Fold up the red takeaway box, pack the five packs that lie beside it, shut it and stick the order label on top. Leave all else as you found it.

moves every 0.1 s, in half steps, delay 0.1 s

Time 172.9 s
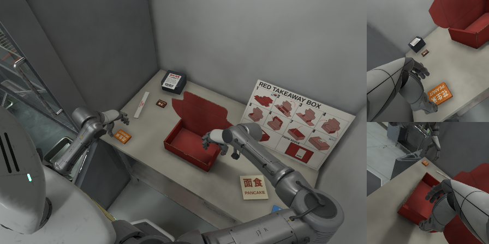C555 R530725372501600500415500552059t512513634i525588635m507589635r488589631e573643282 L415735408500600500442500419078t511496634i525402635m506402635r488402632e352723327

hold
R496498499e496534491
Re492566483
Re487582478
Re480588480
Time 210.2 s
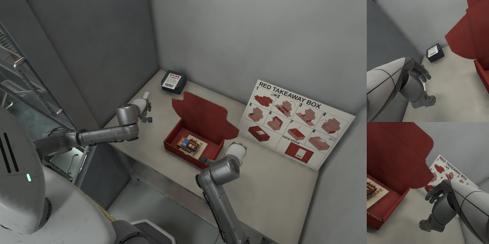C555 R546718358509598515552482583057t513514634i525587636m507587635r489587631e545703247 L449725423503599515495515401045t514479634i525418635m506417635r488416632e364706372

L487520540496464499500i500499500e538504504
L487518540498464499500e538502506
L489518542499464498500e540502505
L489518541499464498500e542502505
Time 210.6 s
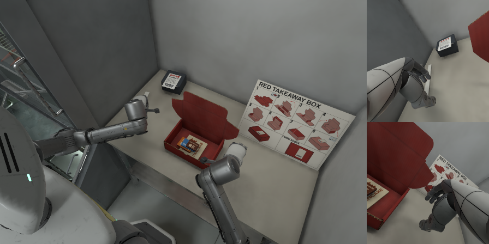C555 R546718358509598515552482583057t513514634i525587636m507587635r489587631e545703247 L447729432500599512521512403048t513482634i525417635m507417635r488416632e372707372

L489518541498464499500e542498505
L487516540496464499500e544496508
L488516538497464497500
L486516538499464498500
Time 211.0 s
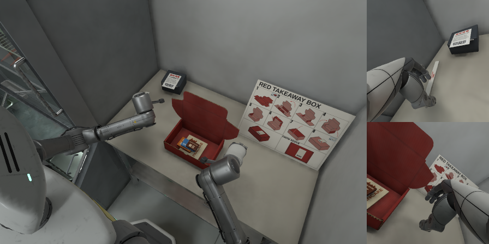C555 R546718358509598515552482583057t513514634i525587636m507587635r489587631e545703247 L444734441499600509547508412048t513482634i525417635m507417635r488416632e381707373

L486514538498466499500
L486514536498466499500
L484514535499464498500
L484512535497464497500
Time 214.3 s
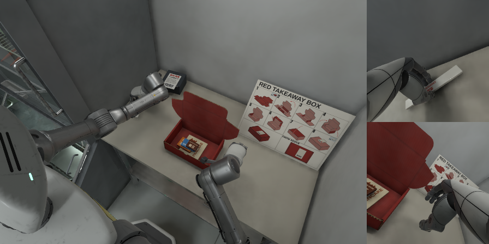C555 R546718358509598515552483583057t513514634i525587636m507587635r489587631e545703247 L434746464500600500597500477021t515469634i525432635m507431635r488434631e409691385

L499470498t501488497r501500500
L499492498t501488497
Lt501488497
Lt501488497
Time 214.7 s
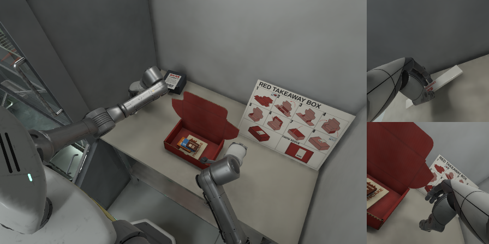C555 R546718358509598515552482583057t513514634i525587636m507587635r489587631e545703247 L434740464500600500597500477021t515469634i525432635m507431635r489434631e408690385

L503498488500510500500t501488497
L511496468500524500500
L515498452500534500500
L518498449500538500500
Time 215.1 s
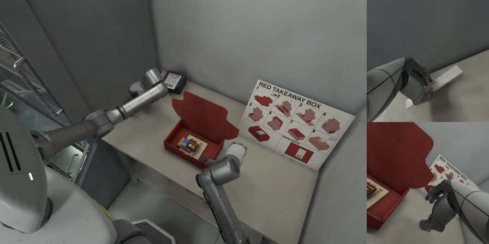C555 R546718358509598515552483583057t513514634i525587636m507587635r489587631e545703247 L436740460499600500594501465021t515469634i525432635m507431635r489434631e403697381

L520498449498538499500
L520498449498538499500
L520496449498538499500e462526479
L522492448500538500500e463520482
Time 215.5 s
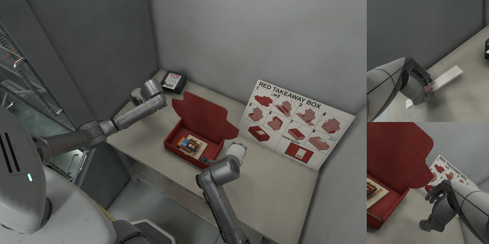C555 R546718358509598515552483583057t513514634i525587636m507587635r489587631e545703247 L440740449499600500580501440021t515469634i525432635m507431635r489434631e395705375

L524488449500538500500
L527486447499538498500
L527480447499538498500
L529474448498538499500
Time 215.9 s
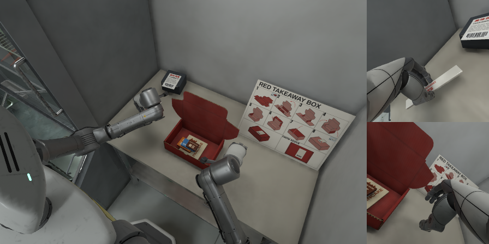C555 R546718358509598515552482583057t513514634i525587636m507587635r489587631e545703247 L446737437500600500559500419021t515469634i525432635m507431635r489434631e388708371

L531474446498538499500
L535472445498538499500m499505498r499499500e487502501
L540474443500538500500e493500502
L549478443498538499500e504500501
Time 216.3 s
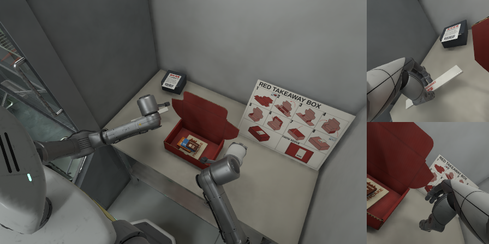C555 R546718358509598515552482583057t513514634i525587636m507587635r489587631e545703247 L454731426499600500534501406021t515469634i525432635m506431635r489433631e385709370

L559482441498538499500e516498500
L574488439498538499500e531498500
L585492438498536499500e542496499
L589494437498536499500e548494498
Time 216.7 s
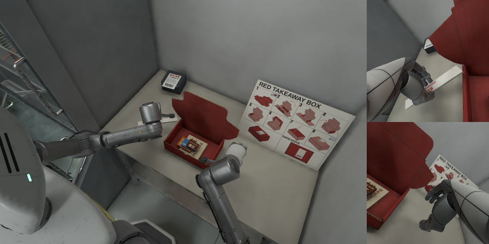C555 R546718358509598515552482583057t513514634i525587636m507587635r489587631e545703247 L468729413499600500506500400021t515469634i525432635m506431635r488433631e391709370

L589496437499536498500e548492498
L589496439501536498500e550492499
L589498439501536498500e552490498
L591502440499536498500e553488496
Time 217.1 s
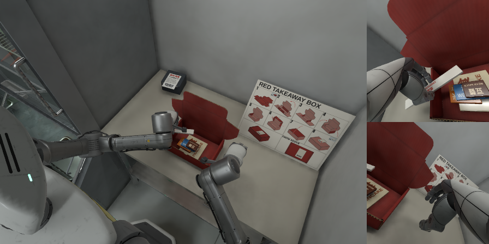C555 R546718358509598515552482583057t513514634i525587636m507587635r489587631e545703247 L488728400499600500479500402021t515469634i525432635m506431635r488433631e401707369

L582516448499532498500e545490494
L562534461499526498500e529496491
L537546477499516498500e513502491
L513546491
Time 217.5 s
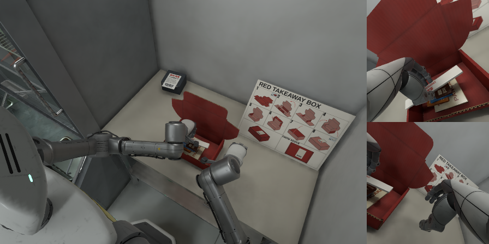C555 R546718358509598515552482583057t513514634i525587636m507587635r489587631e545703247 L505733389499600500458499409021t515469634i525432635m506431635r488433631e409706367

L501534498
L496516499
hold
hold
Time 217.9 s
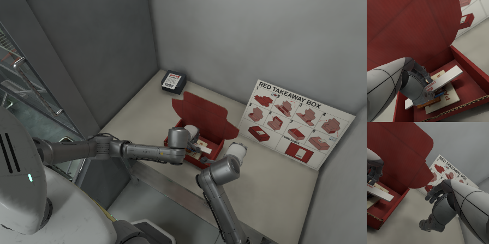C555 R546718358509598515552482583057t513514634i525587636m507587635r489587631e545703247 L506739389499600500457499410021t515469634i525432635m506431635r488433631e408708366

L498500501
R499492502501500502500t500503500i500498500m500498500r500498500 Lt501491498i499505499m500504499r500501500
R510464515512500509500t501506500i500495500m500495500r500495500 Lt500497500i500502500m500501500r500501500
R523434529522500518500t501509500i500492500m500492500r500492500 L498498499500502500500t500501500i500499500m500499500r500499500
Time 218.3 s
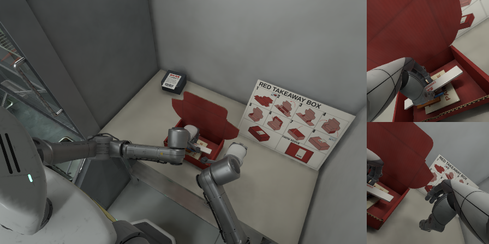C555 R547717358508598516553482583054t513516634i525586636m507586635r489586631e546702248 L506739389500600500457500410021t515469634i525431635m506431635r488433631e408708366

R527420536525500521500t502510500i500490500m500490500r500490500
R529420539527502524500t501503500i500494500m500495500r500495500 L496494501i500499500m500499500r500498500
R529428547527502522500t500503500i500495500m500495500r500496500 L496466501501500498500t500500499i500499500m500499500r500498500
R526444557524502519500t500503500 L496434501503500497500t500503500i500497500m500497500r500496500
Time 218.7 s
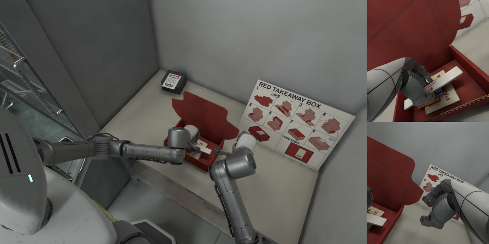C555 R553701368491594534557476579035t514524634i525576636m507576635r489577631e549700252 L505738389499600500456499410025t515471634i525430635m506430635r488432631e408707367

R521484570515502512500t500499500m500499500 L494410507507502489500t499505500i500495500m500495500r500493500e499474535
R513522576509500506500t500504499i500497499m500498499 L492398514510506484500t499504500r500493500e487468546
R505524551t500502500i500500499m500499500 L491392518513508481500t500501500i500497500m500497500e487472540
R497508518i500501500 L490390516513508481500e489476534
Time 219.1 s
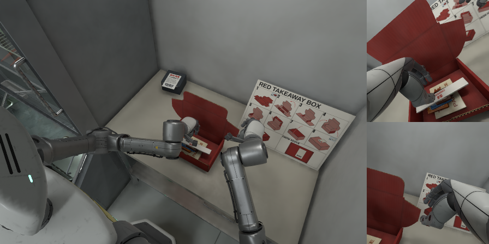C555 R557699383483589543559474577029t515527634i525572635m507573635r489575631e548700262 L505719391509599506454509412034t514475634i525425635m506425635r488424631e406702374

Rm500501500 L490390514516508479500e489476532
L490390514516508479500e491474533
L491392516514508479500e494472531
R498500501 L492392521514508479500e494470531
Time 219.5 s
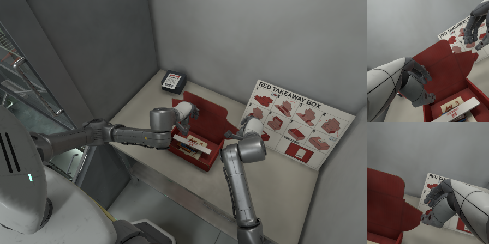C555 R557699383484589544559473576030t515528634i525574635m507574635r489575631e547701262 L504695395524596516451526417034t514474634i525424635m506424635r488423631e404697381

L497400528513508481500e496468532
L506412539513506483500e498468531
L525452563509504488500e501472525
L542494575e505476518
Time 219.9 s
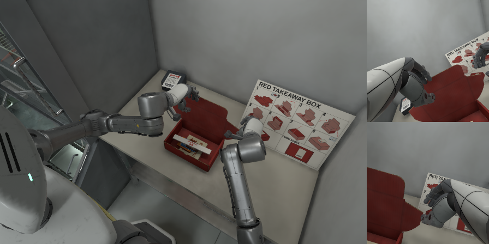C555 R557700383484589544559473576030t515528634i525574635m507574635r489575631e547701262 L506675403538590523452541423034t515474634i525424635m506424635r488423631e403690387

L529508553
L509504519
hold
L495498497
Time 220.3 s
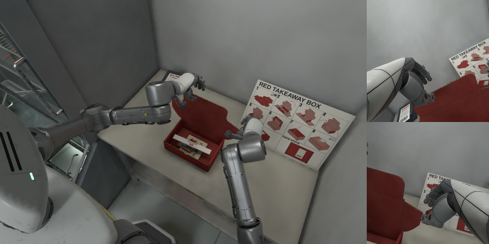C555 R557700384484589544559473576030t515528634i525574635m507574635r489575631e547701262 L512676412539589524452541423034t515474634i525424635m506424635r488423631e404688389

hold
hold
R499498502 L498502501
hold
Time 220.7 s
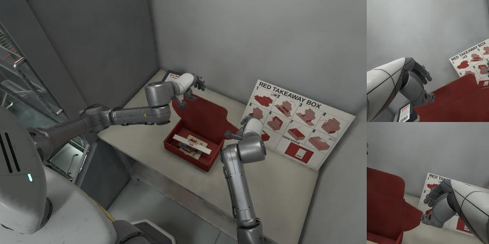C555 R557700384484589544559473576030t515528634i525574635m507574635r489575631e547700262 L511676412539589524452542423034t515474634i525424635m506424635r488423631e404688389

R498498501
hold
hold
hold
L498516499t500497500i499504500m500504500r500502501
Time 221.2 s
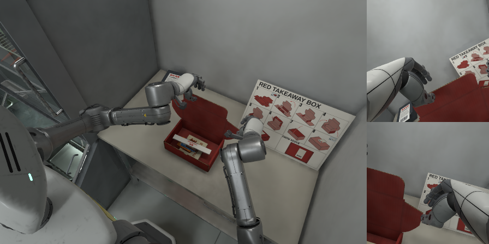C555 R557700384484589544559473576030t515528634i525574635m507574635r489575631e547700262 L511676412539589524452542423034t515474634i525424635m506424635r488423631e404688389

L498534499501500498500t501496500i499505500m500505500r500504501
L497542497t501496500i500505500m500505500r500505500
L497538497t501497500i500505500m500505500r500506500
L498522499t500497501i500505500m500505500r500506500
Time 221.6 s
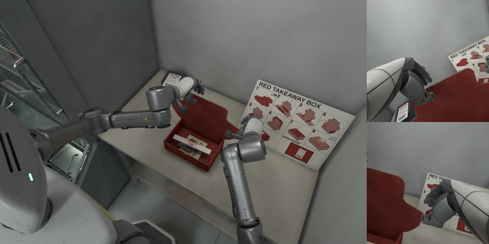C555 R557700384484589544559473576030t515528634i525574635m507574635r489575631e547700262 L511683412539589524452542423025t515470634i525429635m506429635r488428631e401693386

L498506499i500505500m500505500r500505500
Lt501496500i500505500m500505500r500506500
Lt501494500i500505500m500505500r500506500
L496498499t501494500i500506500m500505500r500506500
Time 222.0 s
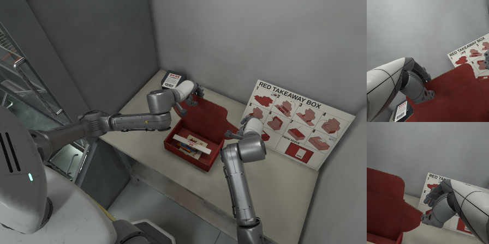C555 R557700384484589544559473576030t515528634i525574635m507574635r489575631e547700262 L511685412539589524452542423014t516466634i525436636m506436636r488435632e401693385

Lt501495500i500506500m500505500r500506500
Lt501495500i500506500m500505500r500506500
L497498497502500499500t501495500i500505500m500506500
L492500492513500491500t500498499i500503499m500501499r500504500
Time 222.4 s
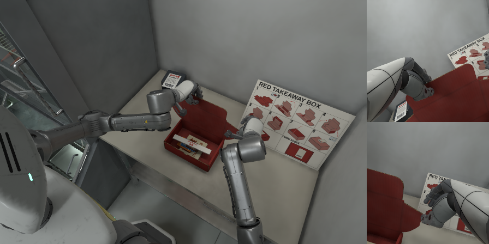C555 R557700384484589544559473576030t515528634i525574635m507574635r489575631e547700262 L511685412540589524452543423002t517460635i525441636m506442636r488443632e401693385

L488504484525500484500t501492497i498506497m500501498r500505499e468528481
L486506482532500480500t502485494i498509496m500502498r500504499e463534476
L486508482533500478500t502482493i498510495m500504498r501504498e462536471
L488512482533500478500t502483494i498510496e463536467
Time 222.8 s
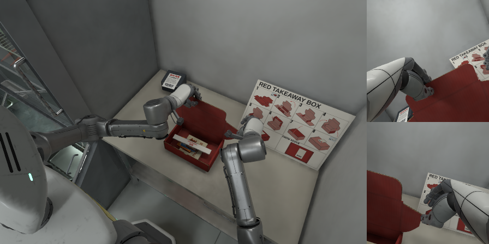C555 R557700384484589544559473576030t515528634i525574635m507574635r489575631e547701262 L510686410549577540458561433000t517460634i525442636m506443634r488445632e393700380

L490518485533500478500t501483494e466536466
L491526487532500480500t501484495i497511496e466536464
L492536490532500480500t501485494i497513495e468532464
L495550495532500480500t501485494i498512495r500504498e473526468
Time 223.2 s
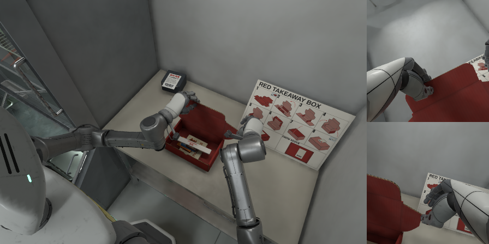C555 R557699384484589544559473576030t515528634i525574635m507574635r489575631e547700262 L508687407559557556469581450000t517457633i525440636m506442635r489444632e386707373

L498564499532500480500t501486495e479518478
R499500502 L504574507532500480500t501488496e492506492
L508576510530502481500t501488496i498511496e507496504
L505550505518502488500t501486495i498509497
